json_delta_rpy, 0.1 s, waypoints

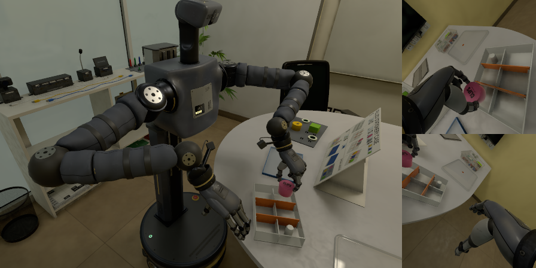R 440 -281 175, 0 0 -100, 97 26 0, 96, tips 15 -12 123, 21 106 124, 4 106 125, -13 107 122, -28 104 102. L 495 62 100, 0 1 -100, -98 21 0, 33, tips 16 -14 124, 15 -78 125, 6 -45 63, -10 -43 56, -22 -42 51. Base. Camera 653 -647 705, -55 66 -52, 76 65 2

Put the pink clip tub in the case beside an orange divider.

{"right": {"position": {"x": -0.1, "y": 0.5, "z": 0.5}}, "left": {"position": {"x": -0.2, "y": 0.7, "z": 1.0}, "grip": 0.18, "thumb": {"thumb_x": 0.9, "thumb_y": -12.9, "thumb_z": -1.3}, "index": {"index_x": 1.1, "index_y": 11.9, "index_z": -1.8}, "middle": {"middle_x": 0.0, "middle_y": 0.0, "middle_z": -0.1}, "ring": {"ring_x": 0.7, "ring_y": 0.6, "ring_z": -0.3}, "little": {"little_x": 0.9, "little_y": 1.3, "little_z": 1.2}}, "base": {"forward": 0.1, "left": 0.0, "turn_left": 0.0}}
